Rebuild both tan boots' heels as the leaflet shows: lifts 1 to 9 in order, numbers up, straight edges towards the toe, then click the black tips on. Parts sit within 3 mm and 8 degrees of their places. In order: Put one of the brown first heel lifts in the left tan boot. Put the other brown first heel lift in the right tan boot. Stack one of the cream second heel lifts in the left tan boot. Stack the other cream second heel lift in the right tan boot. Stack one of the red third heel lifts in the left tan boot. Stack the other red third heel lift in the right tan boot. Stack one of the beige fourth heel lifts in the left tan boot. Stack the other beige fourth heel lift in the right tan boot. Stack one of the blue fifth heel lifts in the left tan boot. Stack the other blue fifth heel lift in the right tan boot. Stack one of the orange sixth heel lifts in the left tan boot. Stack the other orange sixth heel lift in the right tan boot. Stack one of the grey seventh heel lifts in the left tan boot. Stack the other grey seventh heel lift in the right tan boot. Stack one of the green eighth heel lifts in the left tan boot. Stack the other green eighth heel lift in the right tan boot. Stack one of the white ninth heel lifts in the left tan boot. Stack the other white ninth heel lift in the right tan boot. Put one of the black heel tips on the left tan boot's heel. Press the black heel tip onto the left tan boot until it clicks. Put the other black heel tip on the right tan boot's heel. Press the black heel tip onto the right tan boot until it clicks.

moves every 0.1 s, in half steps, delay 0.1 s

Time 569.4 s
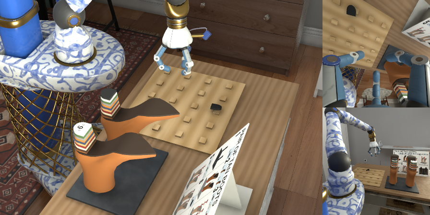C542 R508717535501598480449484415051t500463639i528516633m473516633e457632614

R568556547490530499500t500498502i499500500m501500500
R567562545490530499500t500499499
R564564541490530499500t500502496e579604517
R560566540492530499500t500505497i495497497m505497497
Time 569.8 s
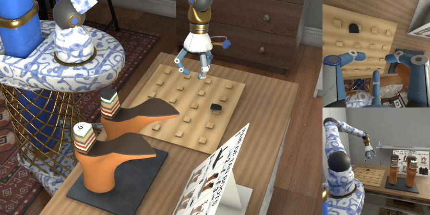C542 R523730544496596473432478430047t500466636i526515633m474515633e469646623

R558570539492526499500t500499500i501500500m499500500
R553574536494522500500t500501499i501501501
R550576532494518500500
R541574527496514501500m499501500
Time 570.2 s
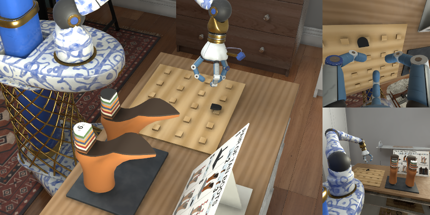C542 R537747552488594469419473447045t500469633i526515633m474515633e481667628

R531568521496508499500
R519556513498504499500
R512540508
R504530506
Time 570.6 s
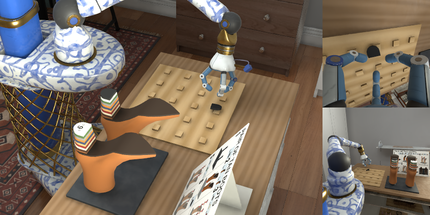C542 R543760556486594468417471452045t500469633i526516633m473515632e485677626

R499518504
R497512501
R497506501e517536474
R497504501
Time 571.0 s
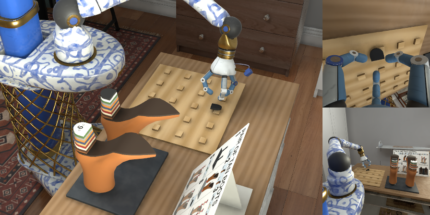C542 R543763556487594468417472451045t500469633i526516633m473515632e485678626

hold
hold
hold
R493514495
R491530490
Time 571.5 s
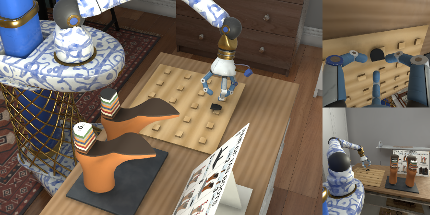C542 R543763556487594468417472451045t500469633i526516633m473515632e485680627

R489538488499500502500
R491534488
R494524492497500501500
R495514496
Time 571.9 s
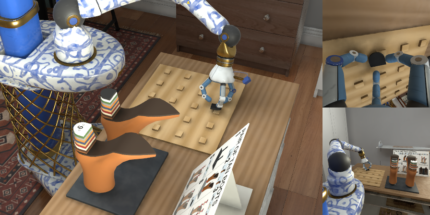C542 R542771554485594468418471452045t500469633i526516633m473515632e487684625

R494508498
hold
hold
hold
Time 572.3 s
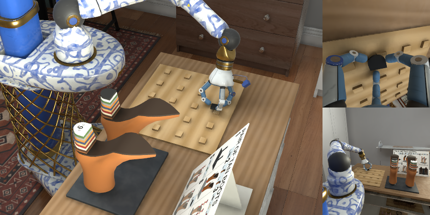C542 R541772553485593467418470452045t500469633i526516633m473515632e487685625

Rt500499500i499499500m501500500
Rt500505500i495497500m504498500
Rt500509500
Rt500506500i495497500m504497501
Rt500504500i496497500m504497501
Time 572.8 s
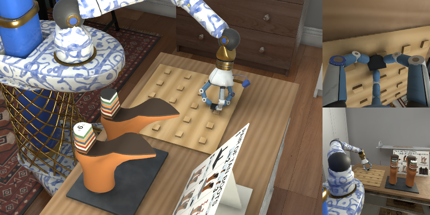C542 R541772553485593467418470452036t500476633i522513633m477514633e487685625

Rt500499499i498498499m501499499
Rt500502498i496497497m504498497
Ri495497496m505497496
hold
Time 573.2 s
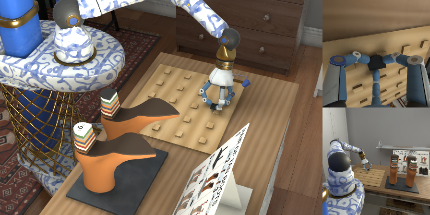C542 R541772553485593467418470452035t500475632i521512633m477513633e487685625

hold
R498502499i496498498
hold
hold
hold
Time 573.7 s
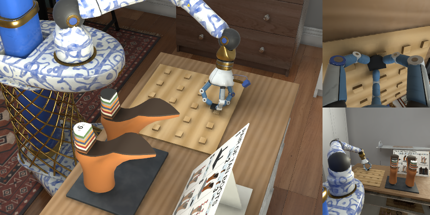C542 R541772553485593467418470452035t500475632i521513633m477513632e487685625

hold
R496498501
R496494501
R498488499
R497484501
R496482501
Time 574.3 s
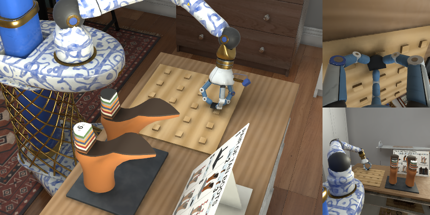C542 R541771553485593467418470452035t500475632i521513633m477513632e487684625

R496482501
R497488501
hold
hold
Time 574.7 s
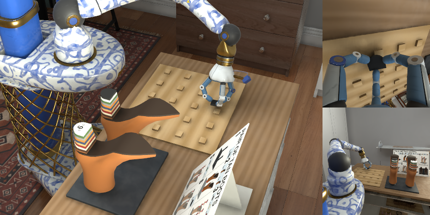C542 R541768553485593467418470452035t500475632i521513633m477513632e486682625

R497498490518500491500
R497496478536500483500
R496502469541502478500e519484397
R496512475539502480500
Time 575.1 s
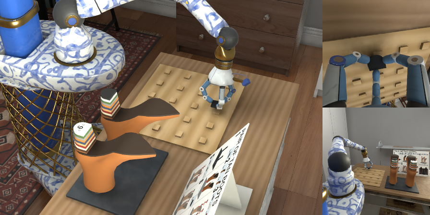C542 R542768550494599487415488448035t500475632i521512633m477513632e487675615

R496518486525502488500
R498516493
R498512499501500498500
R496508501
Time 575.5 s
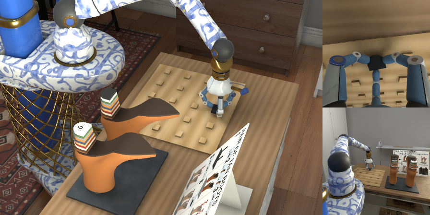C542 R542771548499600498415498448035t500475632i521512633m477513632e488673607

hold
hold
hold
Rt500501500i498498499m503499499
Rt500500501i499500500m501500500
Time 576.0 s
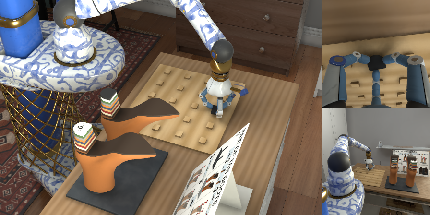C542 R542772548500600498415499448035t500475632i521512633m477513632e488674607

Rt500499500i501501500m499501500
R497500501t500498500i502501500m498501500
Rt500497500i503502500m497501500
Rt500495500i505503500m496502500
